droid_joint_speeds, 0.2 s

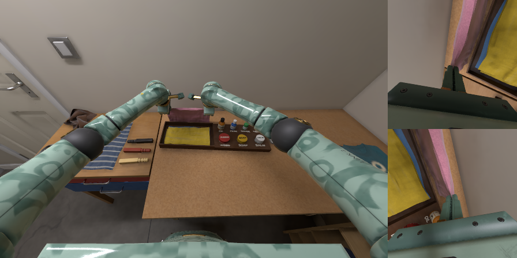R joints 73 8 -73 57 59 -80 -14, 685 -73 134, 56 -3 -83, 83 -2 56, 2. L joints 67 15 -59 61 57 -79 -30, 694 138 134, 55 -3 -83, -83 4 -55, 2. Torso joints 359. Base. Head 0 49. Camera 137 0 593, 66 0 -75, 0 -100 0

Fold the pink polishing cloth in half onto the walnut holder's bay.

[-0.12, 0.13, -0.04, 0.33, -0.06, -0.12, 0.23, 0.97, -0.15, 0.14, -0.02, 0.35, -0.05, -0.10, 0.20, 0.97, 0.000, 0.000, 0.000, 0.00, 0.00, 0.00]
